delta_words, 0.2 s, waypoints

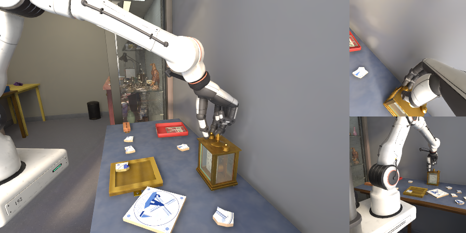R 126 243 593, -1 100 0, 85 1 52, 14, tips 21 48 176, 34 82 178, 9 84 178, -14 57 92, -30 56 83. Base. Camera 398, 0 30 96, 100 1 0

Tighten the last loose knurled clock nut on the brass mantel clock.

R near 1 cw 2 close 14t501514496i499494498m500493497r500500496l501501496
